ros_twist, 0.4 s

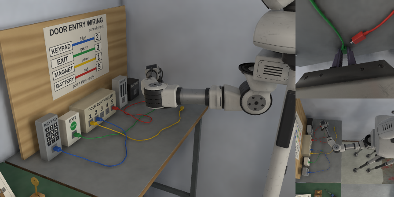R 778 -337 15, 2 -49 -87, 100 3 0, 15. Base. Camera 84 1038 692, 45 -80 -40, -87 -49 0

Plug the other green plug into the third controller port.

twist: {linear: {x: 0.012, y: 0.084, z: 0.084}, angular: {x: 0.01, y: -0.02, z: 0.42}}
gripper: {position: 0.000}
cmd_vel: {linear: {x: 0.000, y: 0.000}, angular: {z: 0.000}}
